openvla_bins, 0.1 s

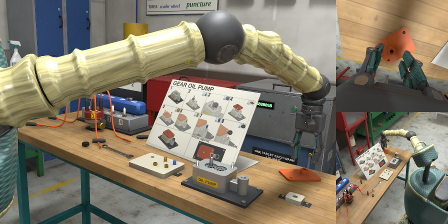R 459 144 1071, -3 97 23, -76 -17 62, 51. Camera 447, 3 -97 -23

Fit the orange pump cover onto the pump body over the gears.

128 135 130 128 128 128 84
